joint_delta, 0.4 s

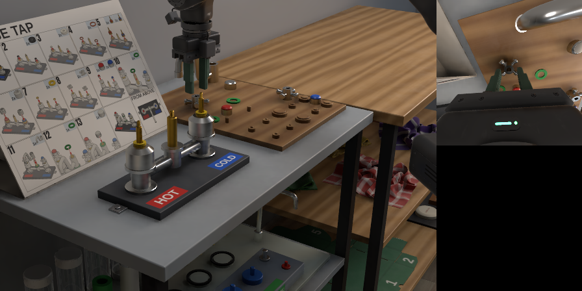R joints -54 62 53 0 65 19, 503 500 64, 0 0 -100, 58 -82 0, 35. Torso joints 476. Base. Camera -925 768 546, 89 -20 -40, -21 -98 1

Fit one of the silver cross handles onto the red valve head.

R499499503500498502500 B500500500
